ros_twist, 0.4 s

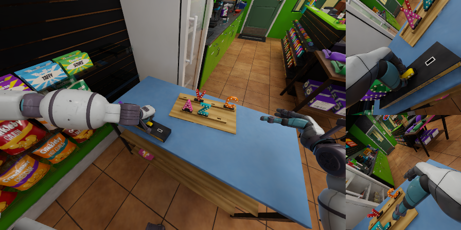R 645 -347 226, 65 67 -37, 64 -74 -20, 119, tips 21 -14 152, 30 130 154, 6 130 155. L 591 280 62, 11 30 -95, -97 25 -3, 12, tips 19 -39 153, 32 -70 154, 8 -72 153. Base. Head 14 49. Camera 202 17 626, 64 16 -76, 24 -97 0

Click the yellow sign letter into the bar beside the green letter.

right_twist: {linear: {x: 0.000, y: 0.000, z: 0.000}, angular: {x: 0.00, y: 0.00, z: 0.00}}
right_gripper: {position: 0.119}
right_thumb: {thumb_x: 0.000, thumb_y: 0.000, thumb_z: 0.000}
right_index: {index_x: 0.000, index_y: 0.000, index_z: 0.000}
right_middle: {middle_x: 0.000, middle_y: 0.000, middle_z: 0.000}
left_twist: {linear: {x: 0.000, y: -0.001, z: 0.055}, angular: {x: 0.00, y: 0.00, z: 0.00}}
left_gripper: {position: 0.000}
left_thumb: {thumb_x: 0.000, thumb_y: 0.000, thumb_z: 0.000}
left_index: {index_x: 0.000, index_y: 0.000, index_z: 0.000}
left_middle: {middle_x: 0.000, middle_y: 0.000, middle_z: 0.000}
cmd_vel: {linear: {x: 0.000, y: 0.000}, angular: {z: 0.000}}
head: {pan: 0.00, tilt: 0.00}
